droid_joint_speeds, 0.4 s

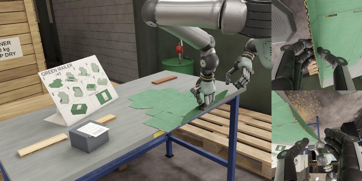R joints 69 79 -95 130 -38 7 -38, 377 -172 113, 9 67 -74, -99 13 0, 38, tips 0 -29 145, 23 27 146, 0 27 146, -23 27 146. L joints 98 19 -124 126 -56 -26 4, 399 54 60, 23 -12 -97, 96 -10 25, 0, tips 0 8 144, 23 -14 144, 0 -6 147, -23 -3 147. Torso joints 761. Base. Camera -277 969 541, 75 -58 -33, -63 -77 -8

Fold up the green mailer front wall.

[0.00, 0.00, 0.00, 0.00, 0.00, 0.00, 0.00, 0.70, 0.000, 0.000, 0.000, 0.000, 0.000, 0.000, 0.000, 0.000, 0.000, 0.000, 0.000, 0.000, -0.01, -0.04, 0.01, 0.03, -0.03, -0.02, 0.07, 1.00, 0.000, 0.000, 0.000, 0.000, 0.000, 0.000, 0.000, 0.000, 0.000, 0.000, 0.000, 0.000, 0.000, 0.000, 0.000, 0.000]
